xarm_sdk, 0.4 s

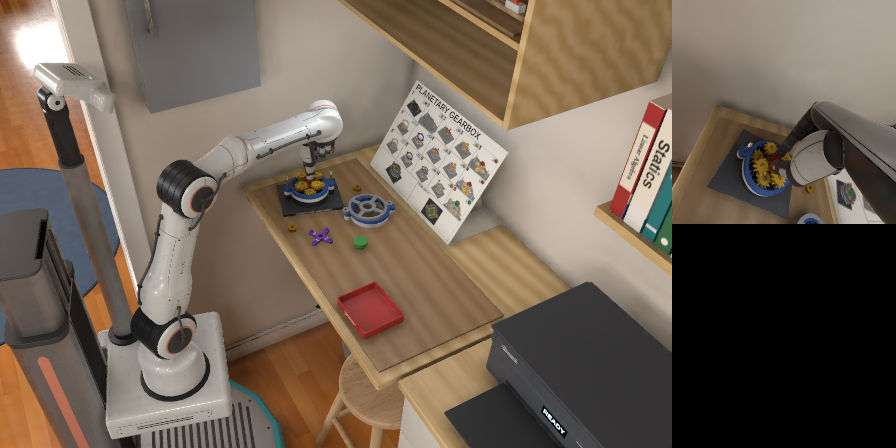R 495 443 105, -1 2 -100, 9 100 2, 0, tips 21 51 177, 23 78 178, 9 64 89, -15 61 80, -31 60 72. Base. Camera 215 -1037 1245, 18 73 -67, 97 -23 1
arm.set_servo_cartesian([494.9, 443.3, 105.5, 179.1, -0.5, 174.9])
arm.set_gripper_position(0)
arm.move_thumb(21.2, 51.2, 176.6)
arm.move_index(22.8, 78.5, 178.5)
arm.move_middle(9.1, 64.5, 89.2)
arm.move_ring(-14.7, 60.7, 79.6)
arm.move_little(-31.3, 59.5, 71.9)
base.move(0.0, 0.0, 0.0)

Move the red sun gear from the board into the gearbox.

arm.set_servo_cartesian([495.0, 443.2, 100.0, 179.1, -0.5, 174.9])
arm.set_gripper_position(3)
arm.move_thumb(21.5, 58.7, 174.3)
arm.move_index(24.2, 72.1, 176.2)
arm.move_middle(9.1, 64.4, 88.9)
arm.move_ring(-15.0, 61.1, 79.3)
arm.move_little(-30.6, 59.5, 71.7)
base.move(0.0, 0.1, 0.0)
